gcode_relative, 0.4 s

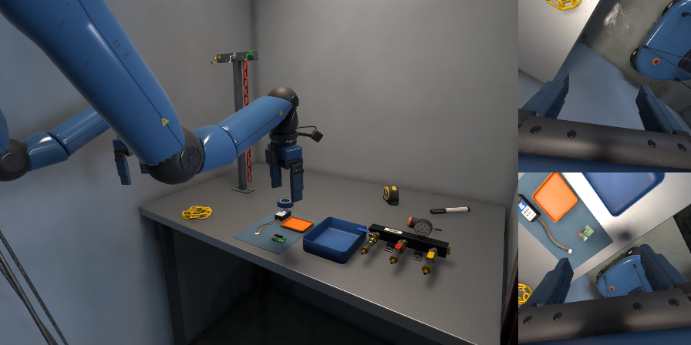R 593 -261 181, 7 -1 -100, -52 -85 -3, 94. L 478 210 181, 3 -1 -100, -93 -37 -2, 94. Base. Camera -61 -624 457, 79 54 -29, 56 -83 -3

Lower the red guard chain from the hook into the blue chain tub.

M100 (base) 33.6 -0.9 1.0
